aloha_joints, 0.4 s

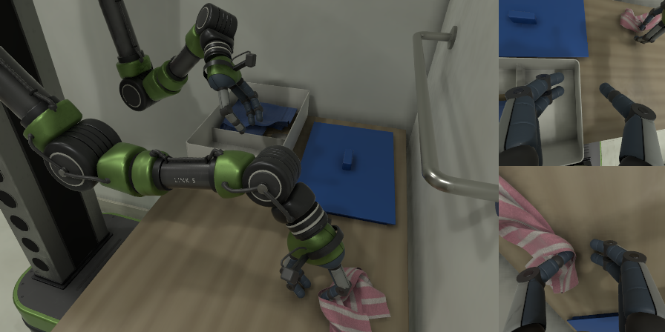R joints -1 34 68 -11 -59 -163, 754 -222 26, 8 0 -100, -97 23 -8, 25, tips 0 -22 145, 12 20 147, -12 20 146. L joints -9 5 130 45 -93 103, 531 57 171, 54 -18 -82, -11 -98 15, 53, tips 0 35 146, 12 -34 147, -12 -34 147. Torso joints 477. Base. Camera 785 -626 574, -28 76 -58, 94 34 -1
[-0.157, 0.085, 2.273, 0.788, -1.617, 1.794, 0.42, 0.000, 0.035, 0.146, 0.012, -0.034, 0.147, -0.012, -0.034, 0.147, -0.025, 0.598, 1.183, -0.191, -1.025, -2.848, 0.20, 0.000, -0.022, 0.145, 0.012, 0.020, 0.147, -0.012, 0.020, 0.146, 0.477, 0.000, 0.000, 0.000]

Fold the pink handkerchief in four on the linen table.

[-0.157, 0.085, 2.273, 0.788, -1.617, 1.794, 0.42, 0.000, 0.036, 0.146, 0.012, -0.035, 0.147, -0.012, -0.034, 0.147, -0.021, 0.620, 1.146, -0.188, -1.002, -2.847, 0.10, 0.000, -0.016, 0.145, 0.012, 0.012, 0.147, -0.012, 0.013, 0.146, 0.477, 0.000, 0.000, 0.000]
